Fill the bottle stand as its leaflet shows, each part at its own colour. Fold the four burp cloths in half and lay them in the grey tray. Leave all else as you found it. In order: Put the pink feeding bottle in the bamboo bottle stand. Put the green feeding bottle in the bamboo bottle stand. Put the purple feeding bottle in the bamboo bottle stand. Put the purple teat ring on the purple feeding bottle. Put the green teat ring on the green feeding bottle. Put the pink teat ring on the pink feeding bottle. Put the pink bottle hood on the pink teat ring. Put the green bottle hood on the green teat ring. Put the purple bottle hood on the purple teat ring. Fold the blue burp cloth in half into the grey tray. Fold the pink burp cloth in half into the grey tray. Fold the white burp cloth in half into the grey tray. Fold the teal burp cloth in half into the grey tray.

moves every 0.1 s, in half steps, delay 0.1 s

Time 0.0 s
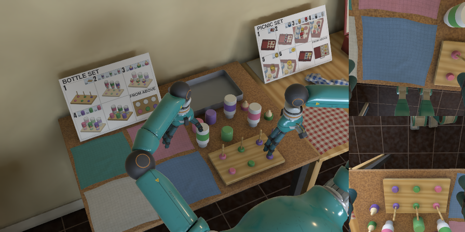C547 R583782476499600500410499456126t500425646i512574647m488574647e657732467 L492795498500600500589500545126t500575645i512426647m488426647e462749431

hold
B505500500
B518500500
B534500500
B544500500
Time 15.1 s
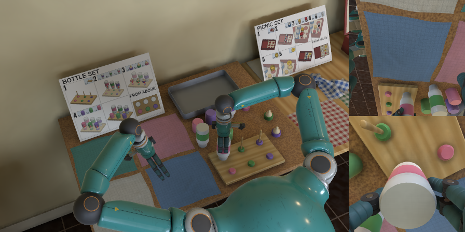C547 R532826512500600500493500400046t500468645i512533646m488530646e605761526 L466804476528595514456500590126t500575645i512426647m488426647e427755398

hold
R500504500
R500506500
R500508500
R502510499
hold
R500512500
hold
R502512499
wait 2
R502514499t500532488i500474493m500475493
R500516500t500533487i500473493m500474492
R500518500
R502520499t500533487
Ri500472492
R502522499
hold
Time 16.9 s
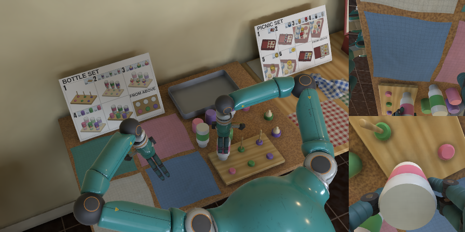C547 R532826512499600500493500400045t500468644i512532646m488530646e605761526 L467804476528595514456500590126t500575645i512426647m488426647e427755398

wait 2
R502520499
R502516499
R502510499
R500506500
R500502500
R502498499
R502496499
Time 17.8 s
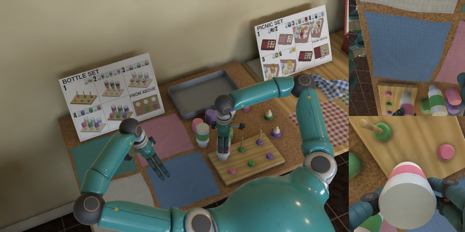C547 R532826512500600500493500400046t500468644i512532646m488530646e605761526 L467804476528595514456500590126t500575645i512426647m488426647e427755398

R500494500
hold
hold
hold
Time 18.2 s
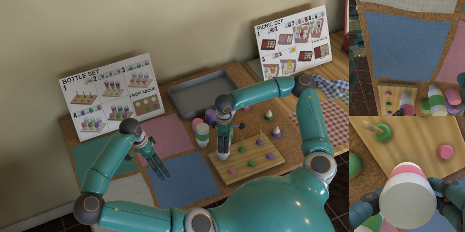C547 R532825512500600500493500400046t500468644i512532646m488530646e605761526 L466804476528595514456500590126t500575645i512426647m488426647e427755398

R500502500
R500506500
R500506500
R500504500
hold
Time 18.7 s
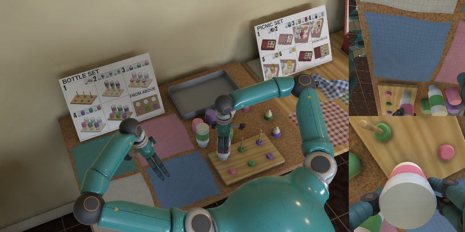C547 R532826512500600500493500400046t500468644i512532646m488530646e605761526 L466804476528595514456500590126t500575645i512426647m488426647e427755398

hold
R500504500t500518495i500486497m500486497
Rt500501500i500499500m500499500
Rt500499500i500501500m500501500
Rt500498500i500503500m500503500
Rt500497500i500504500m500504500
Rt500493500i500508500m500509500
R500500500t500485500i500513500m500515500
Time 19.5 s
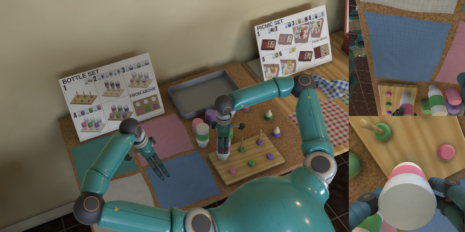C547 R532826512500600500493500400052t500465645i512535646m488533646e605761526 L466805476528595514456500590126t500575645i512426647m488426647e427755398

Rt500488500
Ri500506500m500508500
hold
Rt500499501
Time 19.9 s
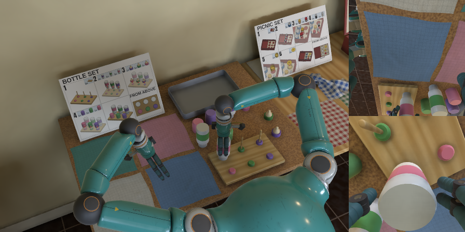C547 R532826512500600500493500400079t500451645i512547646m488548646e605761526 L466804476528595514456500590126t500575645i512426647m488426647e427755398

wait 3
R500478500
R500456500
R500436500
R496428505
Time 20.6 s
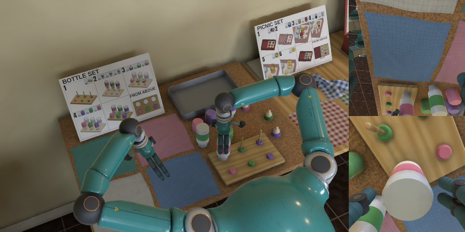C547 R532822512500600500493500400080t500451646i512547646m488548646e605759525 L466804476528595514456500590126t500575645i512426647m488426647e427755398

R481440521
R464462539
R447482554
R440496562
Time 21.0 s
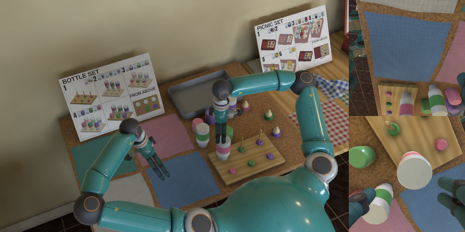C547 R528809516500600500493500400080t500451646i512547646m488548646e602755523 L467804476528595514456500590126t500575645i512426647m488426647e427755398

R439502565e440506493
R443506561
R459516543
R476532528
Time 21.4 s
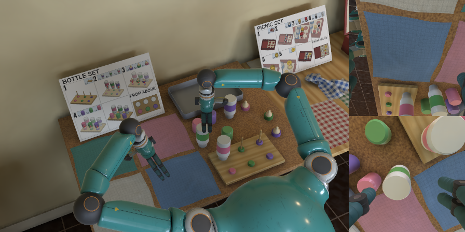C547 R515809530500600499493499400080t500451646i512547646m488548646e589757522 L466805476528595513456500590126t500575645i512426647m488426647e427755398

R489538514
R496536505
R500524500
hold
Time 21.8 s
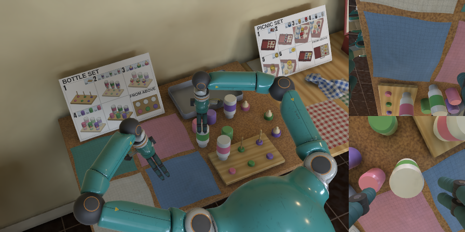C547 R512816534500600500493500400080t500451646i512547646m488548646e585761523 L467804476528595514456500590126t500575645i512426647m488426647e427755398

R500500500
hold
R500502500t500504500i500496501m500495501
R500516500t500505500m500496501
R500530500t500516499i500487500m500488500
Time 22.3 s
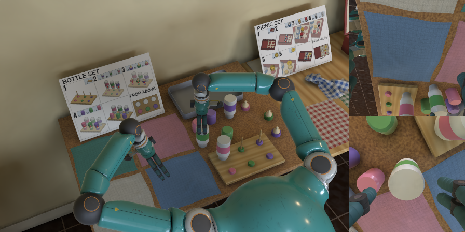C547 R512818534500600500493500400076t500453646i512546647m488546647e586761523 L466804476528595514456500590126t500575645i512426647m488426647e427755398

R500536500t500501500i500498500m500498500
R501536502t500514498i500489499m500488499
R501532502t500495500i500504500m500503500
R500528500
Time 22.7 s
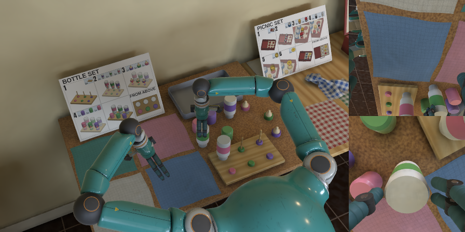C547 R512825534500600500493500400056t500464645i512537646m488537647e586765524 L466805476528595514456500590126t500575645i512426647m488426647e427755398

R500522500
R500518500
R500512500
hold
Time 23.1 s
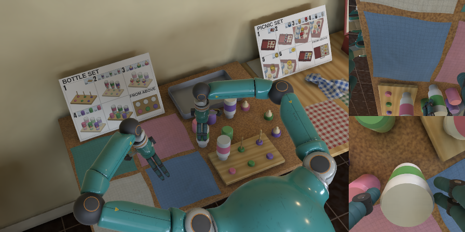C547 R512830534500600500493500400069t500456645i512542647m488542647e586767525 L466804476528595514456500590126t500575645i512426647m488426647e427755398

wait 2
Rt500505500i500495500m500495500
hold
Rt500505500i500495500m500495500
Rt500505500i500495500m500495500
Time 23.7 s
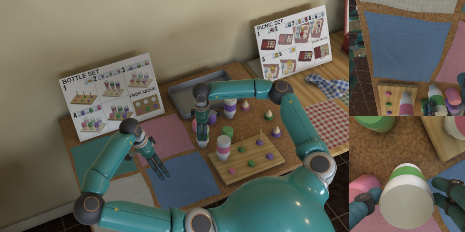C547 R512830534500600500493500400061t500460645i512539647m488539647e586768525 L466804476528595514456500590126t500575645i512426647m488426647e427755398

Rt500505500i500495500m500495500
Rt500505500i500495500m500495500
Rt500505500i500495500m500495500
Rt500501500i500495500m500495500
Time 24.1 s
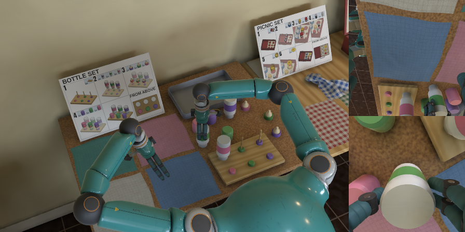C547 R512830534500600500493500400051t500465646i512534647m488533647e586768525 L466805476528595514456500590126t500575645i512426647m488426647e427755398

Rt500504499i500497499m500497499
Rt500515497i500490498m500490498
Rt500525493i500483496m500483496
Rt500527491i500480495m500480495
Rt500527491i500478494m500479494
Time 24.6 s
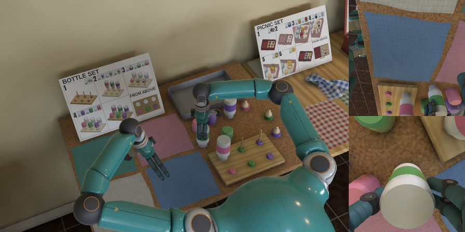C547 R512830534500600500493500400048t500467645i512533647m488532647e586768525 L466805476528595514456500590126t500575645i512426647m488426647e427755398

hold
Rm500478494
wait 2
R500478500
R500456500
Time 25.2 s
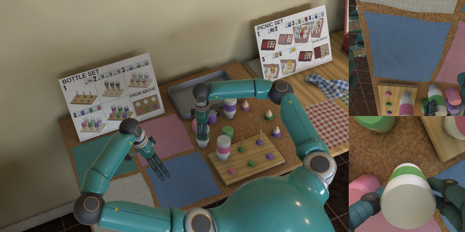C547 R512830534500600500493500400047t500468645i512532646m488531647e586768525 L466804476528595514456500590126t500575645i512426647m488426647e427755398

R500436500
R502424499
R507420501
R519424502
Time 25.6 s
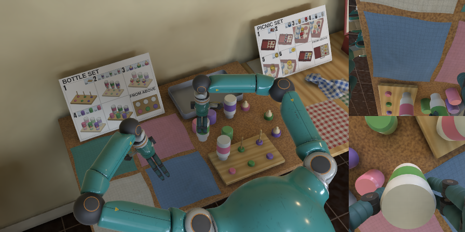C547 R512817534500600500493500400047t500468645i512532646m488531647e586762523 L466804476528595514456500590126t500575645i512426647m488426647e427755398

R544438502
R567454504
R580464506
R583468504e579480500
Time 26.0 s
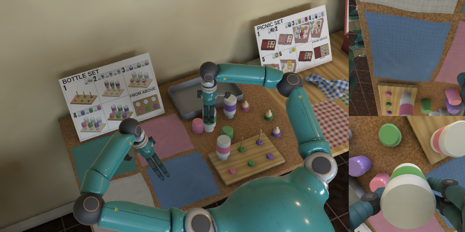C547 R521804535500600500493500400047t500468645i512532646m488531647e594756523 L466805476528595514456500590126t500575645i512426647m488426647e427755398

R580474495
R576480481
R569488464
R561496453
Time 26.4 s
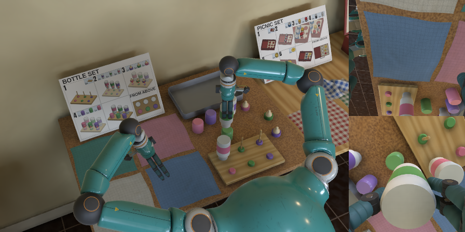C547 R539798533500600500493500400047t500468645i512532646m488531647e612752522 L466805476528595514456500590126t500575645i512426647m488426647e427755398

R550502452
R541506461
R530512471
R519516481
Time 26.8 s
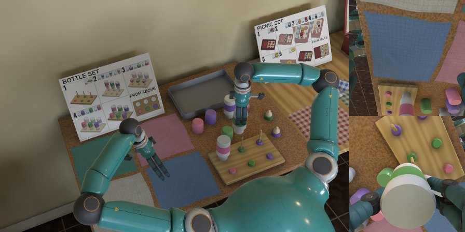C547 R550798524500600501493501400047t500468645i512532646m488531647e624752520 L466805476528595514456500590126t500575645i512426647m488426647e427755398

R509510491
hold
hold
R498520501
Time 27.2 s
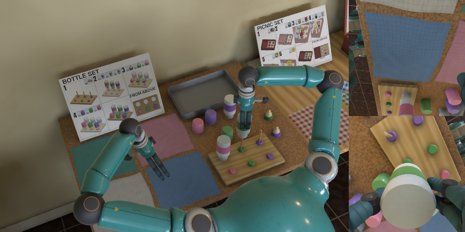C547 R553800521500600500493500400047t500468645i512532646m488531647e627753520 L466805476528595514456500590126t500575645i512426647m488426647e427755398

R501542502
R501558502e505514504
R500562500
R499558498
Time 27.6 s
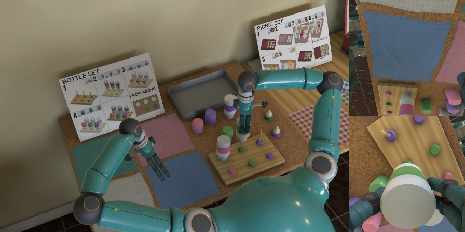C547 R553808521500600500493500400047t500468645i512532646m488531647e627755521 L467805476528595514456500590126t500575645i512426647m488426647e427755398

R500554500
R500546500
R500540500
R500534500
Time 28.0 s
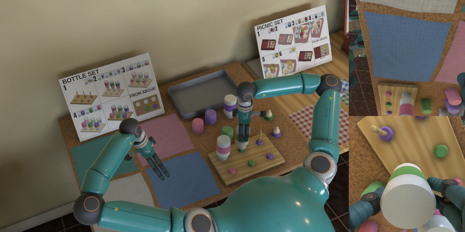C547 R553820521500600500493500400047t500468645i512532646m488531647e627760522 L466805476528595514456500590126t500575645i512426647m488426647e427755398

R500526500
R500518500
R500512500
hold
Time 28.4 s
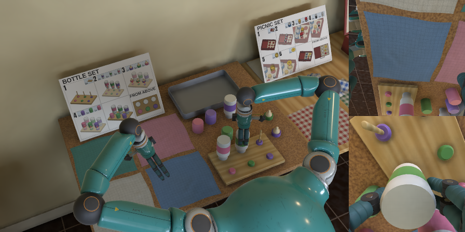C547 R553825521500600500493500400047t500468645i512532646m488531646e627762523 L466804476528595514456500590126t500575645i512426647m488426647e427755398

R500508500
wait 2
Rt500514497i500489498m500489498
Rt500501500i500499500m500499500
Rt500499500i500501500m500501500
Rt500498500i500503500m500503500
Rt500497500i500504500m500504500
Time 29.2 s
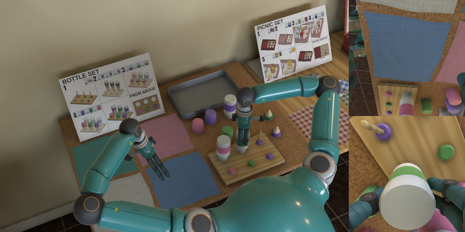C547 R553826521500600500493500400050t500466645i512533646m488532646e627762523 L467805476528595514456500590126t500575645i512426647m488426647e427755398

Rt500492500i500508500m500509500
Rt500488500i500511500m500512500
hold
hold
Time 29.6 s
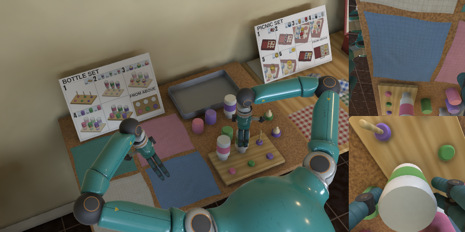C547 R553827521500600500493500400065t500458645i512541646m488540646e627763523 L467804476528595514456500590126t500575645i512426647m488426647e427755398

hold
hold
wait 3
R500480500
R500458500
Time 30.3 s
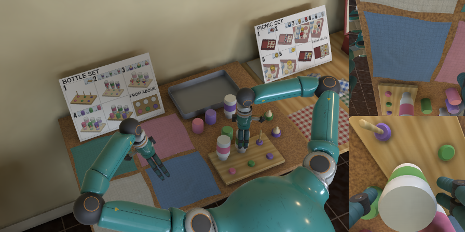C547 R553826521500600500493500400076t500453645i512546646m488546646e627762523 L466804476528595514456500590126t500575645i512426647m488426647e427755398

R500438500
R500430504
R497440524e495472491
R493458544e487484497
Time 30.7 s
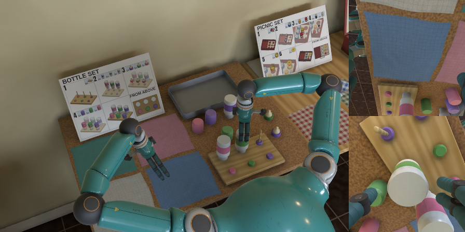C547 R553814521500600500493500400076t500453645i512546646m488546646e627758522 L466804476528595514456500590126t500575645i512426647m488426647e427755398

R491478565e484500504
R488494581e478510509
R487500588e471510510
R485500589e467508510
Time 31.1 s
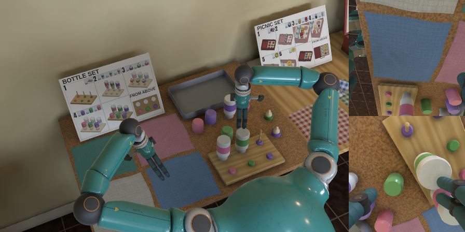C547 R551808535500600500493500400076t500453645i512546646m488546646e624757522 L466805476528595513456500590126t500575645i512426647m488426647e427755398

R487502588e463510510
R487500588e458512510
R487500588e451512510
R487500588e445506506
